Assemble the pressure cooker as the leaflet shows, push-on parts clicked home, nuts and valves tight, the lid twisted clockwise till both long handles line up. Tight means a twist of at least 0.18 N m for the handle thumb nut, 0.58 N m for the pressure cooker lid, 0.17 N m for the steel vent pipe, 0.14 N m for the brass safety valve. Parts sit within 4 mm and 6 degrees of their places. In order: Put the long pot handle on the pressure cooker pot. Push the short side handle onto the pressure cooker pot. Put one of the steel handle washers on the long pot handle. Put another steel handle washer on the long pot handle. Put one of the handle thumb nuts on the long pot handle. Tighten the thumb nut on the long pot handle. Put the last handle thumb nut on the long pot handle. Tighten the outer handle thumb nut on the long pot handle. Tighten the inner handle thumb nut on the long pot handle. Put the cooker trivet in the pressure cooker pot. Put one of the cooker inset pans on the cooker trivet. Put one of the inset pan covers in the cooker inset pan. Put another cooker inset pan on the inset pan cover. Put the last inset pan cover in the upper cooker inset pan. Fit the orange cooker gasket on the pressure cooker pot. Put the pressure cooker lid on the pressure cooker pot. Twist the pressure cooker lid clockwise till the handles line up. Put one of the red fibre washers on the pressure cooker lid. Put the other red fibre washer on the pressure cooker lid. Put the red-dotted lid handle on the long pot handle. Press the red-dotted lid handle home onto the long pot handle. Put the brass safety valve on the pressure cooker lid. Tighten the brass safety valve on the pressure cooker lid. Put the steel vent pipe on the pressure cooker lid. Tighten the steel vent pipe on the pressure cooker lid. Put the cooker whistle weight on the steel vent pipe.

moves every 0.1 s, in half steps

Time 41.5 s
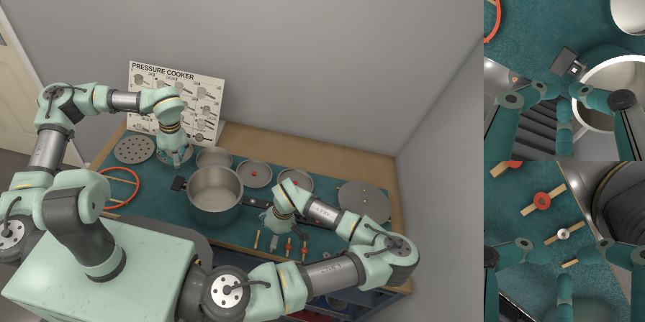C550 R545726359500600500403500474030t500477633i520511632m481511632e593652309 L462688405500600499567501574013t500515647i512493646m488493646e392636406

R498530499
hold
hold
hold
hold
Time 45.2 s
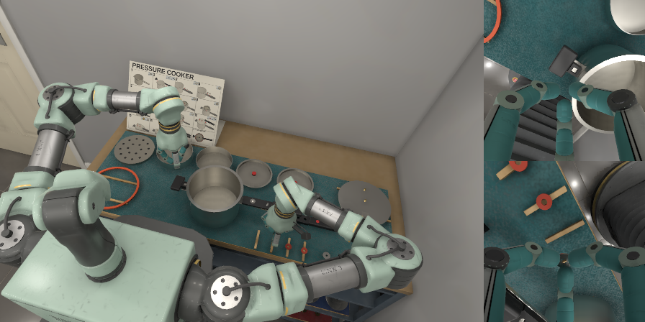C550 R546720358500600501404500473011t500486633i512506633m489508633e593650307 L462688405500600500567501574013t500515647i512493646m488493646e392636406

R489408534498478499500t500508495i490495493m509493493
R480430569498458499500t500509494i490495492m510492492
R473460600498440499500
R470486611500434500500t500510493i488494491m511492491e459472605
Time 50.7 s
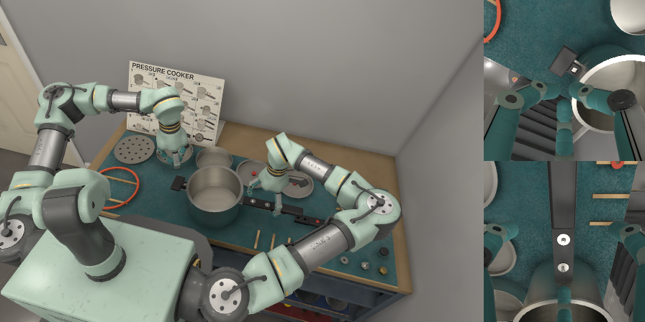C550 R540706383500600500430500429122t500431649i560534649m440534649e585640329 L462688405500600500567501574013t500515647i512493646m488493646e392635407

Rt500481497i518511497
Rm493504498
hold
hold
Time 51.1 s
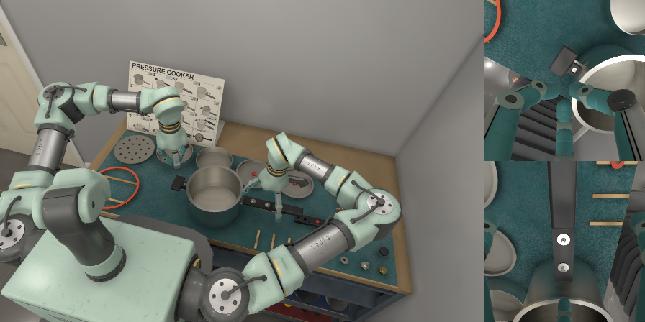C550 R540706383500600500430500429142t500418647i571541647m429541646e585640329 L462688405500600500567501574013t500515647i512493646m488493646e392635407

R502482497500496500500t500506500i496498500m505498500
R510470490500490500500t500513500i490494500m511494500
R535466473500472500500m511494500
R562478452500450500500t500509500i491495500m510494500
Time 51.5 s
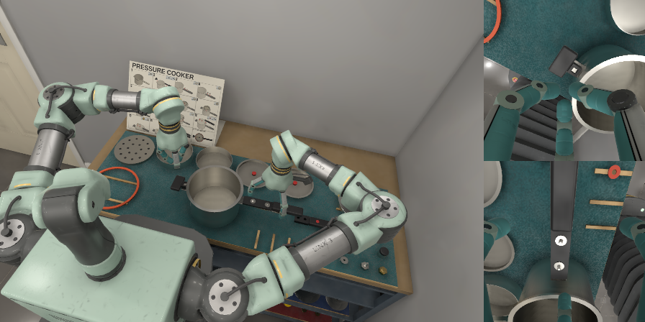C550 R544702380500600500438500422124t500430647i561536647m440535647e586638326 L462688405500600499567501574013t500515647i512493646m488493646e392635407

R588492434500430500500t500506500i491495500m510494500
R604502423500418500500t500505500i491495500m510494500
R611508419500412500500t500505500i491495500m510494500
R611510419501410498500t500506500i491495500m510494500
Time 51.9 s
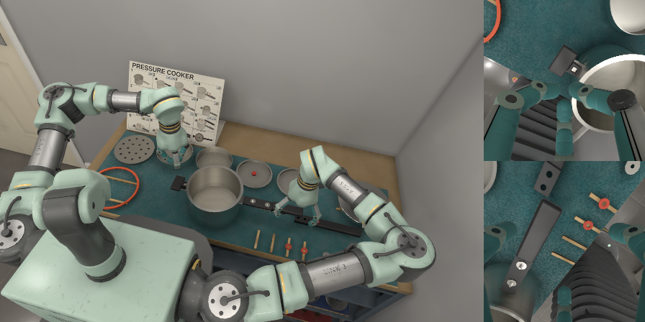C550 R562703367499600500483500402103t500437647i551530647m451528647e593639306 L462688404500600500567500574013t500515647i512493646m488493646e392635407

R611512419501410498500t500507500i491494500m510494500
R607520421501410498500t500508500i491494500m510494500
R600542428498418499500t500508500i491494500m510494500
R586568435498426499500t500508500i490494500m510494500
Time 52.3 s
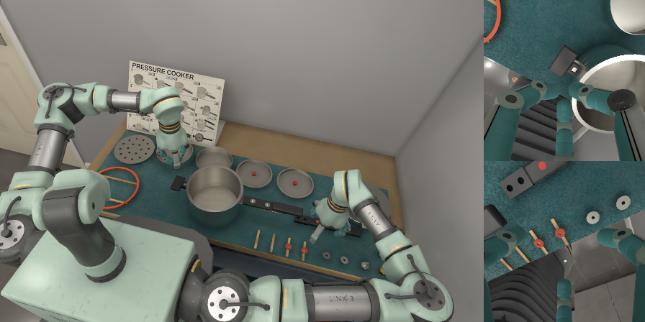C550 R581708353499600500535500406079t500447647i540523647m463521647e595646286 L462688404500600500567500574013t500515647i512493646m488493646e392635407

R564586452499446497500t500508500i489494500m511494500
R543590466499462497500t500509500i489494500m510495500
R524572480501478498500t500512500i490495500m505497500
R513548487500486500500t500512500i494497500m503498500
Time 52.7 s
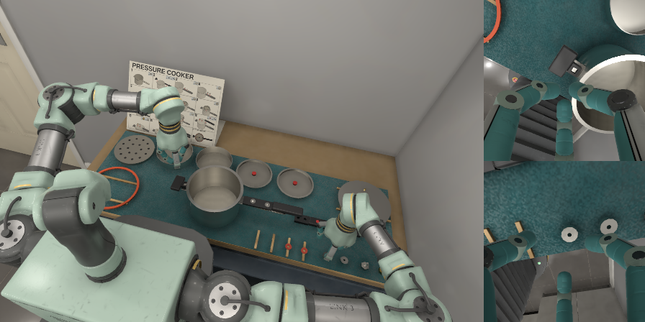C550 R589723347499600500555500417054t500459647i528516647m473516647e595651279 L462688405500600500567501574013t500515647i512493646m488493646e392635407

R505524493t500513500 L497498498
Rt500505499i492495498m507496498
R498498499501500498500t500514495i480488491m520489492
Rt500502500i501500500m499500500
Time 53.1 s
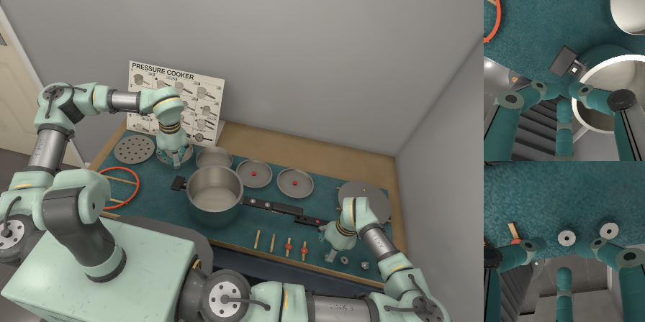C550 R590726347500600500557500418026t500473645i515509643m484509643e595652278 L462688404500600500567501574013t500515647i512493646m488493646e392635407

hold
Rt500496502m489506504
Ri505503501
hold
R497496501
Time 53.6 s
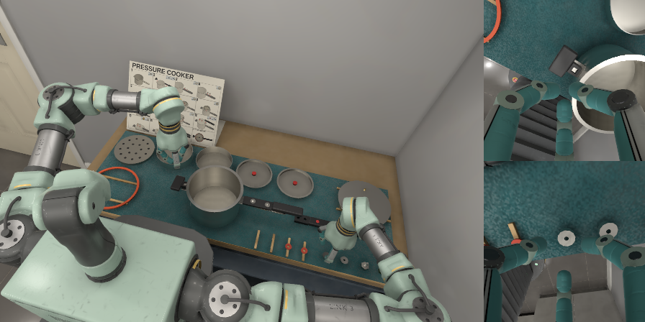C550 R590726347500600500557500418044t500470647i526515647m474515647e595652278 L462688404500600500567501574013t500515647i512493646m488493646e392636407

hold
hold
R499508497
R499520497
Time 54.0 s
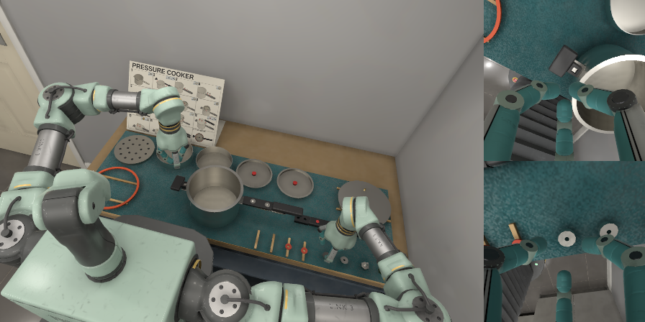C550 R590726347500600500557500418044t500470646i526515647m474515647e595652278 L462688404500600500567501574013t500515647i512493646m488493646e392635407

R501536496
R502544497
R502544497
R499536497
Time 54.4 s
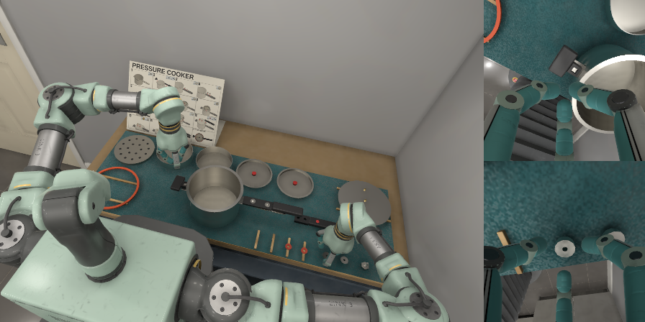C550 R591734347500600500557500418044t500470646i526515647m474515647e595653280 L462688404500600500567501574013t500515647i512493646m488493646e392635407

R497524498
R497518498
R498510499
hold
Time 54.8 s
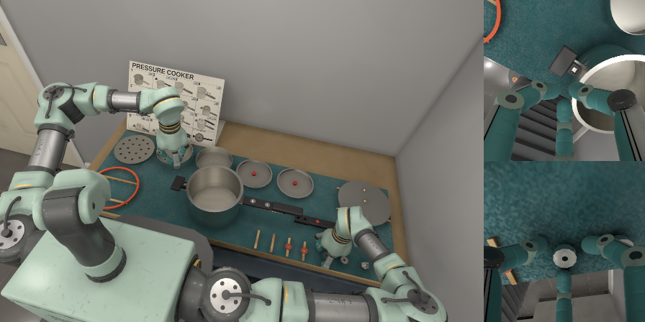C550 R591738347500600500557500418044t500470646i526515647m474515647e595653281 L462688404500600500567501574013t500515647i512493646m488493646e392635407

hold
Rt500504500i497498500m504498500
Rt500512500i490494500m511494500
hold
